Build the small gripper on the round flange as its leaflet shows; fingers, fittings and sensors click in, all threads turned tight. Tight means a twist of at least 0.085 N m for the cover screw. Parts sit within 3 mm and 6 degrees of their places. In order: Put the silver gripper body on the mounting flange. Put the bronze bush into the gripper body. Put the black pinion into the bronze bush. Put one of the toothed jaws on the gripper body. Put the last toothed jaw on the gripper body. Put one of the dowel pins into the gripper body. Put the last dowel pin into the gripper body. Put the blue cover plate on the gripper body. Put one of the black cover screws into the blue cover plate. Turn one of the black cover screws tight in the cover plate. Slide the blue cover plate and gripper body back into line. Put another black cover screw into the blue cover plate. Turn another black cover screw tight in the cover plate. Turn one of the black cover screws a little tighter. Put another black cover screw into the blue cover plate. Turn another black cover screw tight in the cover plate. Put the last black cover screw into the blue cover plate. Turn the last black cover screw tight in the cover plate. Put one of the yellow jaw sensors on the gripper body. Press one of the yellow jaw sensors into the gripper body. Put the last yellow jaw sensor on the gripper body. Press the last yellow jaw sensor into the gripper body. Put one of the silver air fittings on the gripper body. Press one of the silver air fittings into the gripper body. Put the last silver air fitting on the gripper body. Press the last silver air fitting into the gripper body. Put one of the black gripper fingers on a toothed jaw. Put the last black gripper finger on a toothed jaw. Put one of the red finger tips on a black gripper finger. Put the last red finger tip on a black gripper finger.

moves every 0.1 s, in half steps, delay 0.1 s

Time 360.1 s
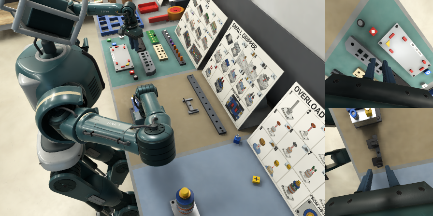C544 R475712433500600500596500528036e488636362 L447709581500600499427501569020e372650585

R500556500
R500552500
R500548500
R500542500
R500526500
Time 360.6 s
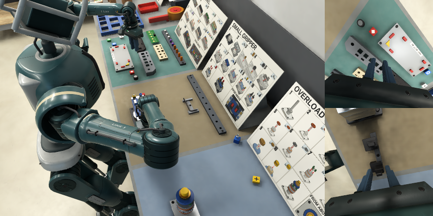C544 R475726433499600500596501528036e490644365 L447709581500600500427501569020e372650585

hold
R500502500
R500500500500500500464
hold
hold
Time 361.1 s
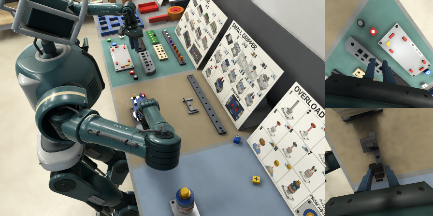C544 R475728433499600500596501528027e490645365 L447709581500600500427501569020e372650585

hold
hold
hold
R500474500e497478500
R498444504
R495416515
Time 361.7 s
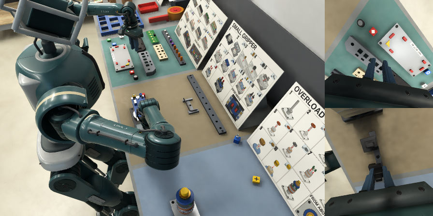C544 R475725433500600500596500528021e490641364 L447709581500600500427501569020e372650585

R490406531
R482418558
R472440583e526456592
R469460600e527464618
R466472606e520474624 L500500500500498500500
